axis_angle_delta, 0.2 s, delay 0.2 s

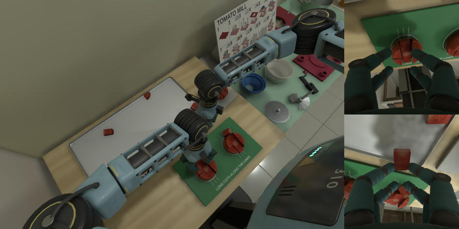R 355 -91 915, -21 -7 -98, 32 -95 0, 20, tips 19 -18 131, 19 18 131, -19 11 129, -19 -13 129. L 264 55 949, -30 -4 -95, -14 -99 9, 31, tips 18 23 131, 19 -24 132, -19 -24 131, -19 23 131. Base. Camera 247 207 1554, 31 -29 -90, -64 -76 2

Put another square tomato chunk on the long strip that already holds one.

right position: -6.5 4.6 3.0; rotation: 0.01 0.05 -1.00 6.5; gripper: 0.5; thumb: 0.0 0.4 -0.1; index: 0.0 -0.6 -0.2; middle: 0.0 0.1 0.0; ring: 0.0 -0.1 0.1
left position: 11.4 9.1 0.0; rotation: 0.11 -0.22 -0.97 43.2; gripper: 3.1; thumb: 0.0 0.1 0.0; index: 0.0 0.0 0.0; middle: 0.0 0.0 0.0; ring: 0.0 0.0 0.0
base: 0.0 0.0 0.0
